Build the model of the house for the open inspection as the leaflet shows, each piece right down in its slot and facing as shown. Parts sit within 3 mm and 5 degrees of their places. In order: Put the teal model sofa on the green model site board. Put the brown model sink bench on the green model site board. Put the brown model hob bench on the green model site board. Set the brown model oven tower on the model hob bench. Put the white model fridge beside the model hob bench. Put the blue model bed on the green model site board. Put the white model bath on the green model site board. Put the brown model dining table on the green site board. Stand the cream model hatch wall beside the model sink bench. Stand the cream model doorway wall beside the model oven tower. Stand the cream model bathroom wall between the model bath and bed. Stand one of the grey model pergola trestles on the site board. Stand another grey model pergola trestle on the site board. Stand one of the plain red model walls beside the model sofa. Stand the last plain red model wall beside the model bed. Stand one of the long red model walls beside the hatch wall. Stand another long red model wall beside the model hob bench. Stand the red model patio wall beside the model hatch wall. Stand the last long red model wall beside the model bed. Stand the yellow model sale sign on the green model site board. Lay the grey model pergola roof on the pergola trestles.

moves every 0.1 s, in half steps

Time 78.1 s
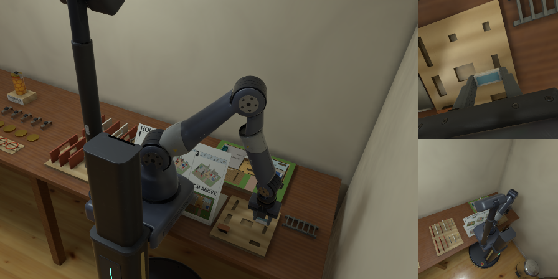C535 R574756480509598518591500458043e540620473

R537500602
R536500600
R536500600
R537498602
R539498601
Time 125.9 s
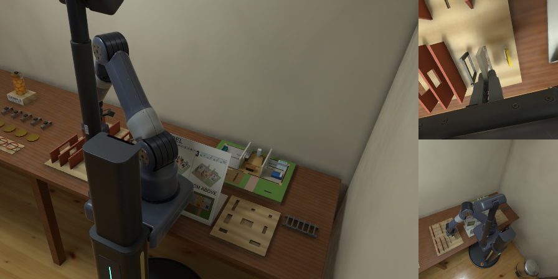C535 R397740558500600501591501458005e430613524

R535418532498510501500
R558440557498516501500
R575466569500522500500
R584486569502524499500
R591496565501524497500
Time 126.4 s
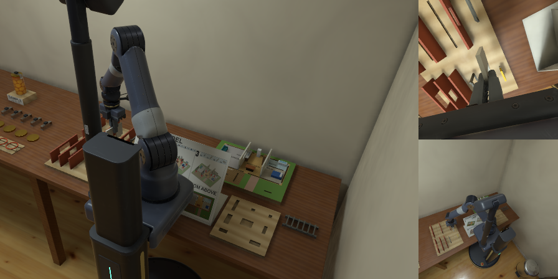C535 R415728574499600501582501443005e444606525

R593500560499522498500
R598500553500522500500
R601500545502524499500
R604500537502524499500
R605500530500524500500
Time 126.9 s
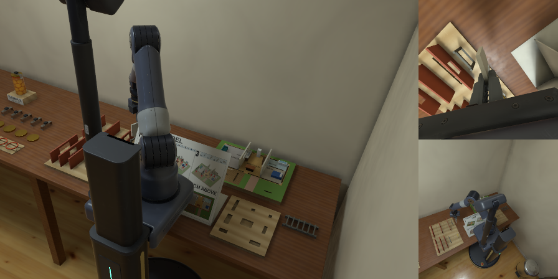C535 R442729587499600500567501426005e457607531

R608500522500524500500
R609500515501522497500
R612498507501522497500
R612498502500524500500
R611498496500524500500
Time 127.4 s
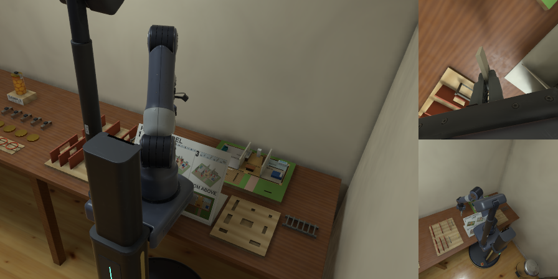C535 R472729590499600500549501413005e471606533

R611500492499524498500
R609500488501524497500
R611500487502524499500
R610498485500522500500
R609498484499522498500
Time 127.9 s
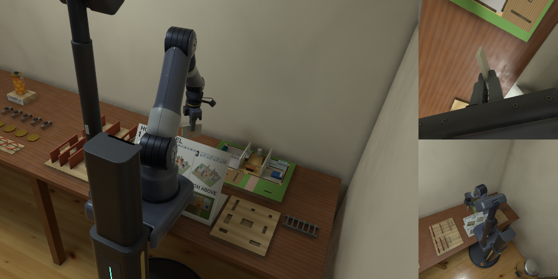C535 R502729586499600501529501404005e486607532

R609498482499524498500
R610498481499524498500
R610500481500524500500
R610500481502524499500
R608498480501522497500
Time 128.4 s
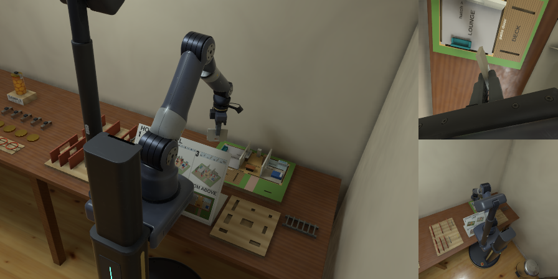C535 R532729581500600501507501400005e501609530

R609496482499522498500
R609498482500524500500
R609500484500524500500
R608500484499522498500
R609498486499522498500
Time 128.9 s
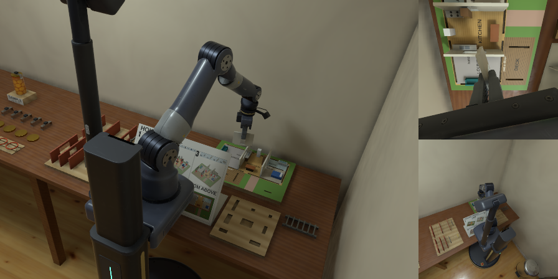C535 R562729576500600500485500401005e516616528

R609498486501524497500
R609498488502524499500
R608498489500524500500
R608500491499524498500
R600508492501520497500
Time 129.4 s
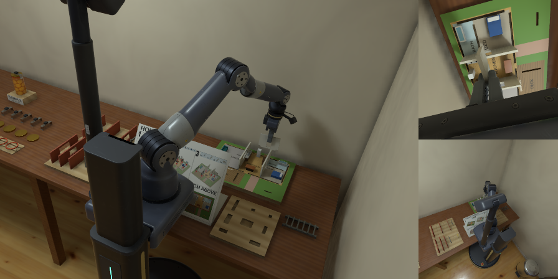C535 R592729573500600500464500407005e531629527

R588518494502514499500
R564532496500508500500
R541542498
R520552500
R506558499501500497500
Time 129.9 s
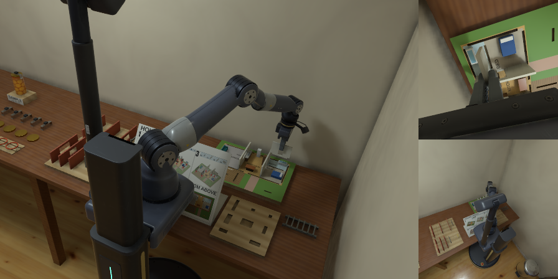C535 R605740573500600500459500409005e542645528

R499564498
R499564498
R500550500
R499534498
R497514499
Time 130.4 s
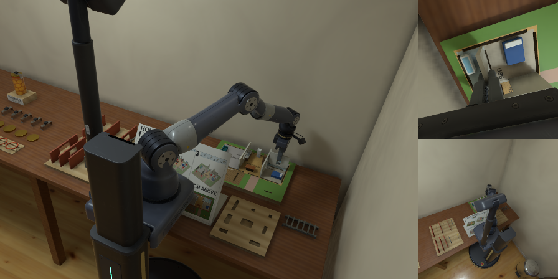C535 R605754573501600500459501409005e544653530

hold
hold
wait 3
R496498497
hold
hold
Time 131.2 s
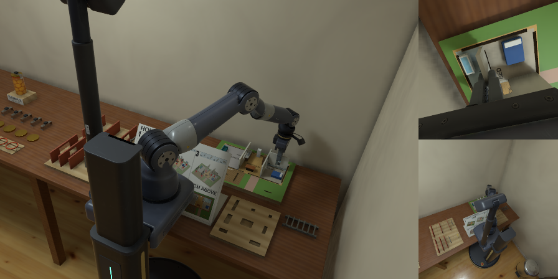C535 R605754573501600500459501409005e544653530

hold
R496504500
R494508501
R496510500
R497510499
R498510496
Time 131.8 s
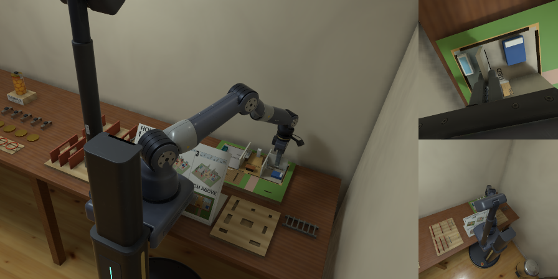C535 R604756573501600500459501409005e544654531

R498510496
R499510498
R497508499
R497504499
hold
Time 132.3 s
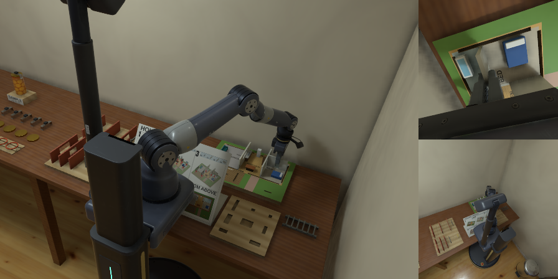C535 R604758573501600500459501409005e544656531

hold
R499502498498500501511
hold
hold
hold
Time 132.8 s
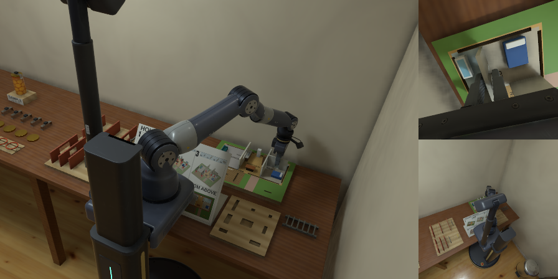C535 R604759573500600500459500409016e545657531

R497484499
R497462499502500499500
R491438500
R480420500500496500500
R454428506500488500510
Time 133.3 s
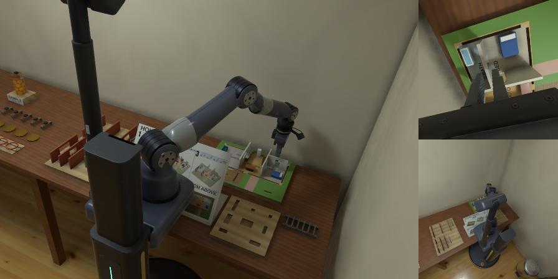C535 R602745573501600500461501408016e542647530

R421460511500478500500
R396486514500472500500
R389496513500472500500
R387498514501472502500
R391498514501470502500
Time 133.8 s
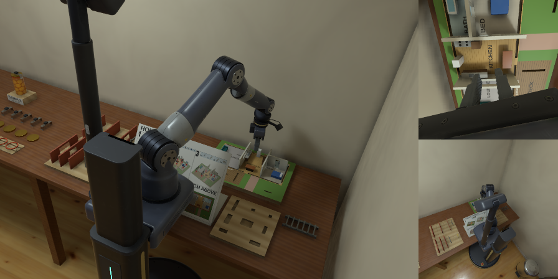C535 R574742578501600501486501401026e528630532

R391498514498470501500
R390498515498472501500
R389500513501472502500
R391500512501472502500
R391498514500470500500
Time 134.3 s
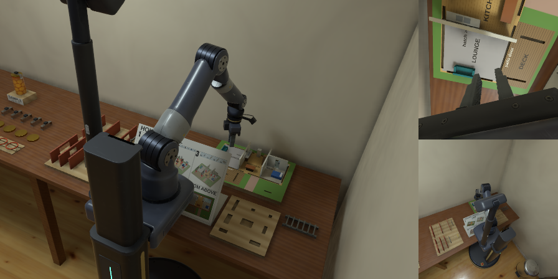C535 R544742582501600501513500401026e513620536

R392498516500470500500
R390500515501470502500
R393498513501472502500
R391498514500472500500
R391498514500472500500
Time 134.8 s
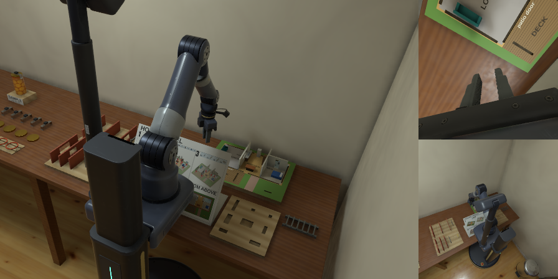C535 R514742587501600501540500408026e497616539

R391500514499472503500
R391498514499470503500
R391498514501470502500
R391498514500470500500
R391498514500472500500
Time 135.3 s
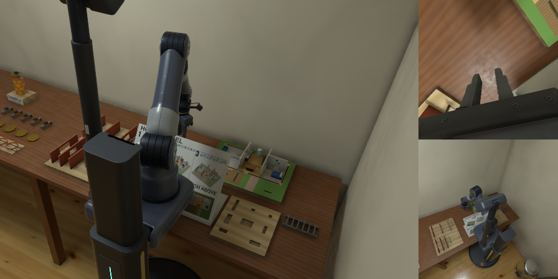C535 R484742592501600500563500423026e481614543

R391500514501472502500
R391498514501470502500
R394498515501470502500
R392498516501472502500
R392498516501472502500
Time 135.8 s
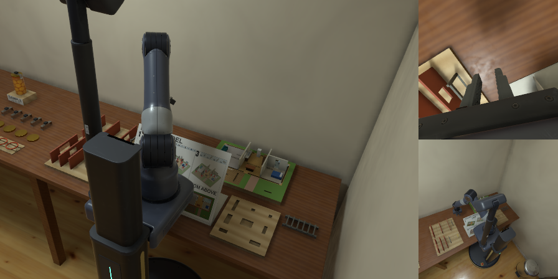C535 R454742597500600501582500443026e464616544

R393498513500472500500
R395500512500472500500
R406508511501478502500
R429522509501488502500
R461528505
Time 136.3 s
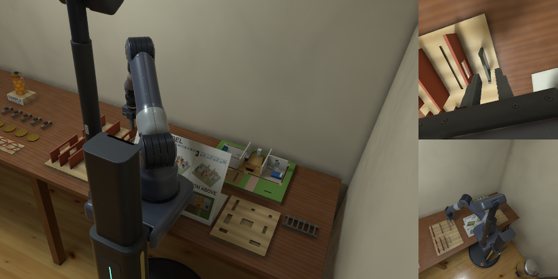C535 R430745600500600501591500459026e450622547

R485528501
R497518499
R502508499
hold
hold
R501498497
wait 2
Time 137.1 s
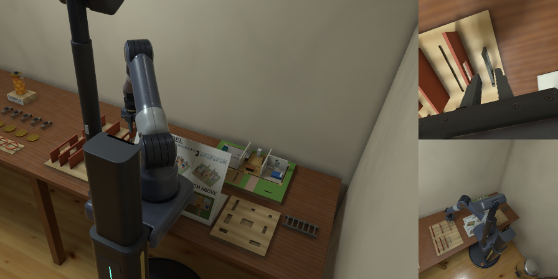C535 R429749600500600501591500459026e448625549

R503498496
hold
hold
hold
R502512499
R502524499500500500490
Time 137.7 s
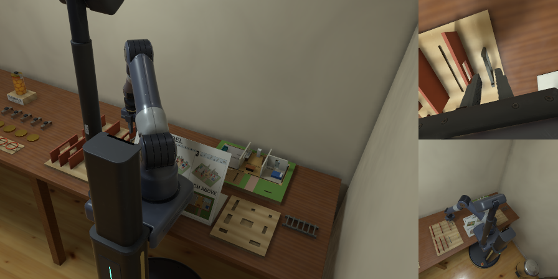C535 R430750600500600501591500459026e448626549

R502534499
R501536497
R501530497
R500520500
hold
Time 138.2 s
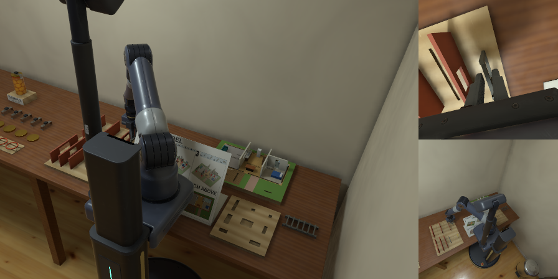C535 R430758600500600501591500459016e447631553

R501500497
R501498497500500500484
hold
hold
hold
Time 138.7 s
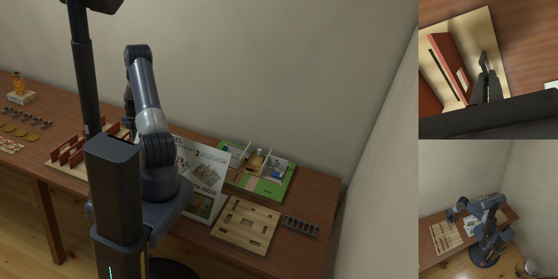C535 R429758600500600501591500459005e446631553

R501496497
R501486497
R505472497
R529458495
R555452490
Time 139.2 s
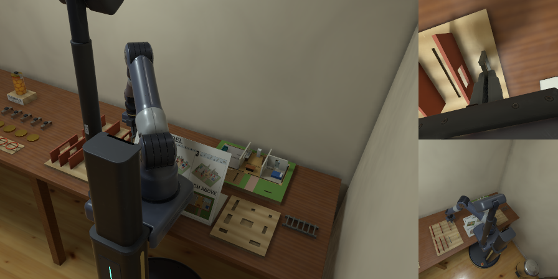C535 R432753600500600501591500459005e449627551

R583466483
R601484479
R607496474
R607498469
R604498468
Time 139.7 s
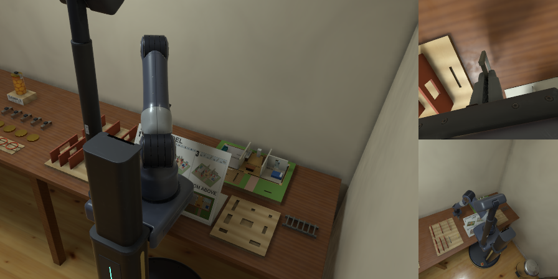C535 R458749594500600501591501459005e464619547

R603500465
R604500462
R605498459
R604498457
R600498455
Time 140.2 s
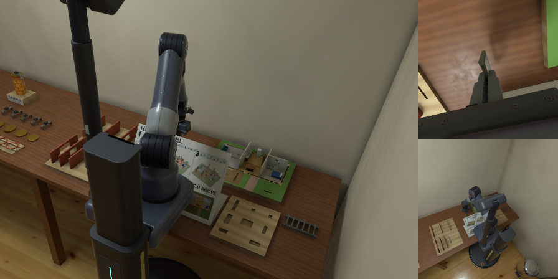C535 R486749584500600501591500459005e481615544

R600500455
R599498453
R601498452
R601498452
R599500451
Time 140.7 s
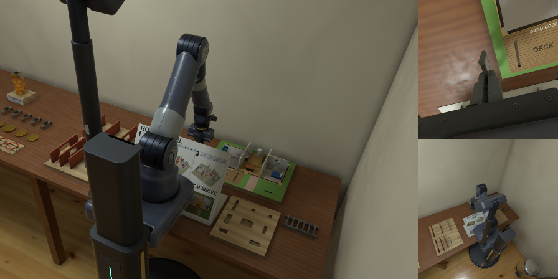C535 R513749571500600501591500459005e498614537

R597500452
R599498451
R599498453
R598500456
R595500457
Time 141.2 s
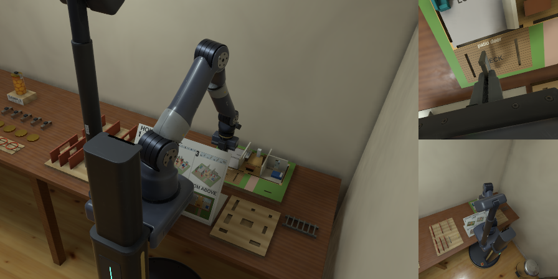C535 R540749558500600501591500459005e514615528

R580502464
R562506473
R537514485
R517516494
R504512498
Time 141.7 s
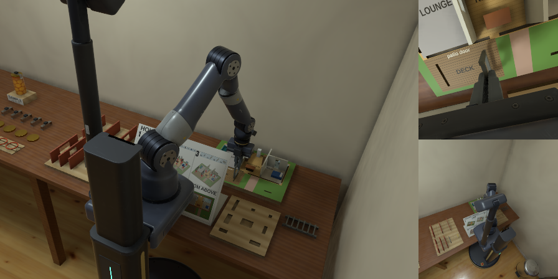C535 R554752552501600500591500459005e523619525

hold
hold
hold
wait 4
R498506501501500502500
R498512501
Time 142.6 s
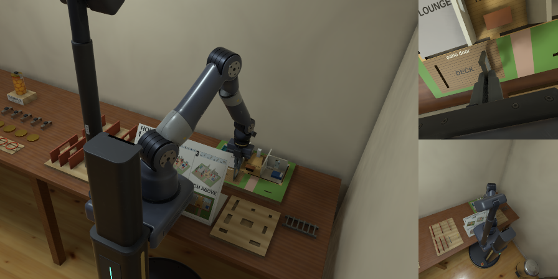C535 R554753552500600501591500459005e523620525

R499512498
R499510498
R499510498
R499510498
R499510498
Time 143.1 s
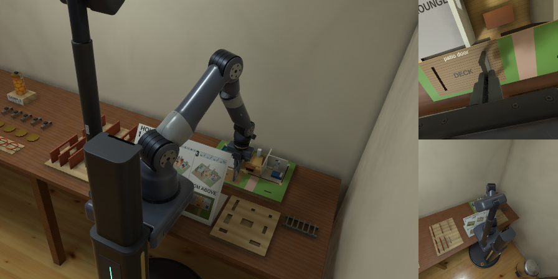C535 R554756552500600501591500459005e525622526

R499510498
hold
hold
R500502500500500500511
hold
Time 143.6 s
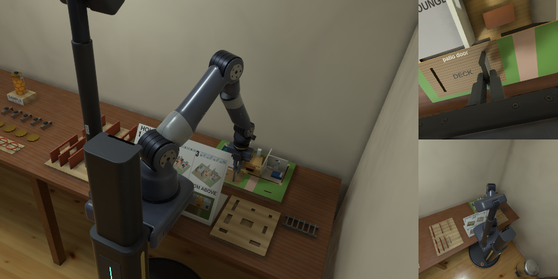C535 R554757552500600501591500459013e526623527

hold
hold
R499494498
R499476498
R497456499
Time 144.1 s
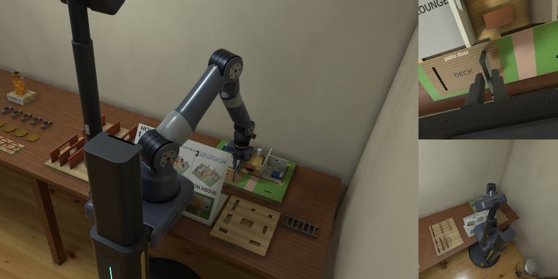C535 R554754552500600501591500459016e525621526

R486436502499500498500
R468426511499500498510
R437448525
R413480537
R403496544
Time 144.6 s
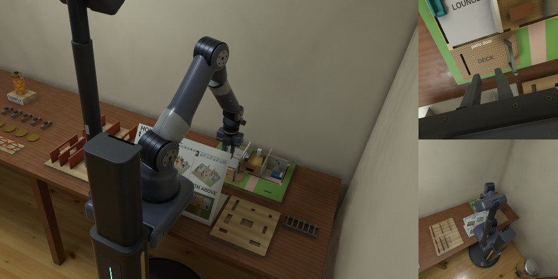C535 R539742559501600500591499459026e512611525

R402498546
R402500546
R405500547
R404500550
R404500550
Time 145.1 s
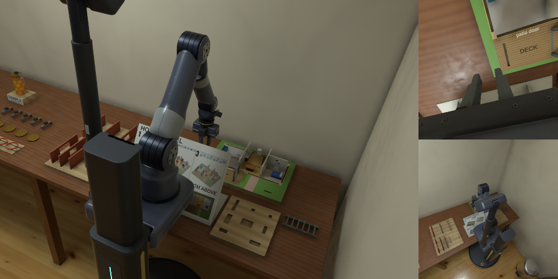C535 R513742572501600500591499459026e497610533

R406500549
R405500552
R405500552
R403500548
R404500545
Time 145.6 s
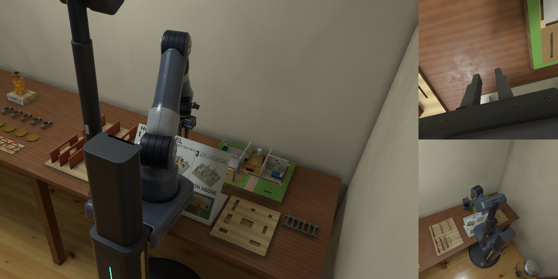C535 R487742586501600500591499459026e482612540

R403500539
R400498532
R396498523
R397498511
R396498500
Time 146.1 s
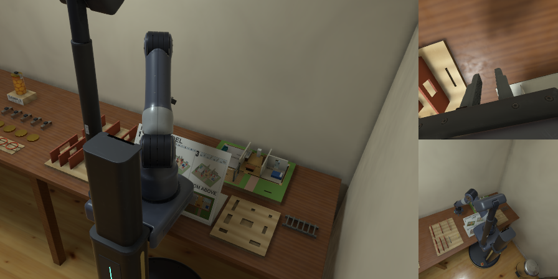C535 R459742594501600500591500459026e466615544

R394498486
R396498476
R400498470
R401498465
R402498458
